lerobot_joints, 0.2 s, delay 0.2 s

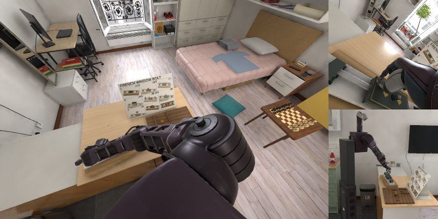R joints 40 -4 -75 55 1 -76 99, 512 54 109, 1 1 -100, 87 -50 0, 0, tips 19 37 100, 15 50 104, 5 38 52, -8 36 47, -18 35 43. Torso joints 919. Base. Head -48 55. Camera 106 -48 810, 38 -43 -82, -74 -67 1
{"j1.pos": 40.0, "j2.pos": -3.6, "j3.pos": -75.1, "j4.pos": 54.7, "j5.pos": 0.6, "j6.pos": -76.2, "j7.pos": 99.1, "grip.pos": 0, "thumb_x.pos": 19.1, "thumb_y.pos": 37.4, "thumb_z.pos": 100.0, "index_x.pos": 15.0, "index_y.pos": 50.1, "index_z.pos": 103.8, "middle_x.pos": 5.5, "middle_y.pos": 38.1, "middle_z.pos": 52.3, "ring_x.pos": -8.5, "ring_y.pos": 35.7, "ring_z.pos": 46.9, "little_x.pos": -18.2, "little_y.pos": 35.1, "little_z.pos": 43.0, "t1.pos": 919.5, "forward.pos": 0.0, "left.pos": 0.0, "turn_left.pos": 0.0, "pan.pos": -47.9, "tilt.pos": 54.9}

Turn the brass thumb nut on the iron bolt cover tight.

{"j1.pos": 39.5, "j2.pos": -2.6, "j3.pos": -75.2, "j4.pos": 56.6, "j5.pos": 0.6, "j6.pos": -77.8, "j7.pos": 99.0, "grip.pos": 0, "thumb_x.pos": 14.6, "thumb_y.pos": 44.8, "thumb_z.pos": 97.2, "index_x.pos": 15.3, "index_y.pos": 36.5, "index_z.pos": 98.3, "middle_x.pos": 5.5, "middle_y.pos": 37.3, "middle_z.pos": 53.0, "ring_x.pos": -8.6, "ring_y.pos": 35.9, "ring_z.pos": 46.5, "little_x.pos": -17.6, "little_y.pos": 34.3, "little_z.pos": 42.9, "t1.pos": 919.7, "forward.pos": -0.3, "left.pos": -0.2, "turn_left.pos": 0.0, "pan.pos": -47.9, "tilt.pos": 55.0}
